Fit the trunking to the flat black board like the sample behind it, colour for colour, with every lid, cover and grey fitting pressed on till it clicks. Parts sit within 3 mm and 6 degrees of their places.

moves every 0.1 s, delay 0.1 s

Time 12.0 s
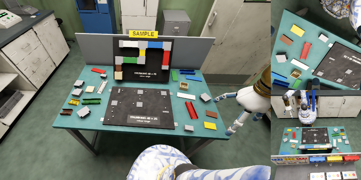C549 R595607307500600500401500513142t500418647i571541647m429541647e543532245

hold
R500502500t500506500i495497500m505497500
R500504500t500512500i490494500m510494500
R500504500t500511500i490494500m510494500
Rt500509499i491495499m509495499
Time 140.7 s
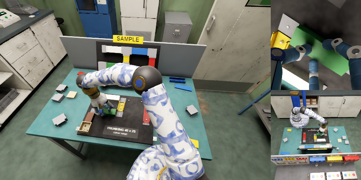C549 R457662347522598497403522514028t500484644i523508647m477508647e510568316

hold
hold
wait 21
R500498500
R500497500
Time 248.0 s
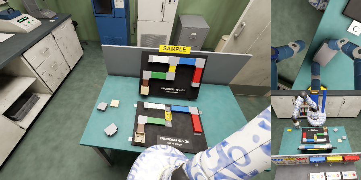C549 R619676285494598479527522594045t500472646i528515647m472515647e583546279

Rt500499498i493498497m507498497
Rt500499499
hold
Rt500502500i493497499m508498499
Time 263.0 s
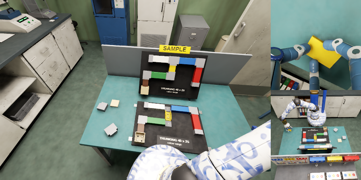C549 R651681293478597506594523473029t500482644i523509647m477509647e604566281

hold
hold
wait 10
R500491500
R498481500
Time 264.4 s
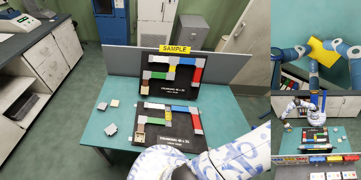C549 R651681293478597506594523473028t500483643i523508647m477508647e604566281

R492471504500497500500
R484468509500493500500
R470474517500486500500
R457482524500479501500
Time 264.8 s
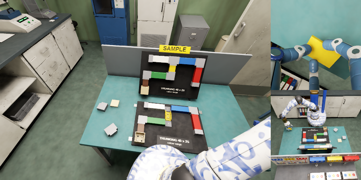C549 R646669296479598504596522480028t500483643i523508647m477508647e598558281

R451491529500475501500
R448497530499473501500e474484506
R448499530499473501500
R449499530500474501500
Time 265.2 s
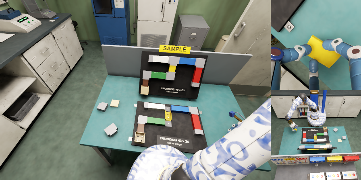C549 R625665308479598496596522517028t500483643i523508647m477508647e585550283

R449500530500474501500
R448500530500474500500
R448500529500475500500
R448500529500474501500
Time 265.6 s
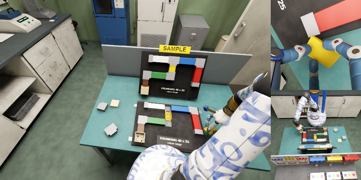C549 R602665320482598488582522553028t500483643i523508647m477508647e575545287

R448500529499474501500
R448500529500474500500
R448500528500474500500
R448500527500475501500
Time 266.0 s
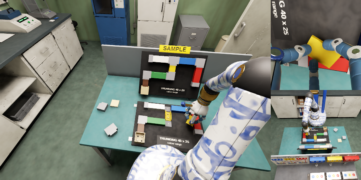C549 R580665333489598481555522581028t500483643i523508647m477508647e565544293

R452500525500477501500
R457501522500479501500
R464504518500483500500
R473508514501487500500
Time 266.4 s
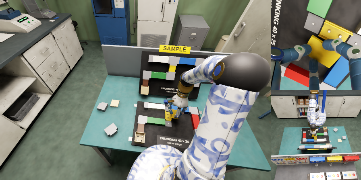C549 R560666343495597478525523594028t500483643i523508647m477508647e558546299

R485512508501492501500
R495513503
R499509501500500500500
hold
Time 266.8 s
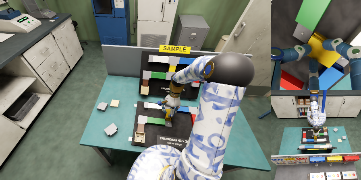C549 R554671346497597478515522596028t500483643i523508647m477508647e555549304

hold
hold
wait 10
R501501499501499501500
R501503499
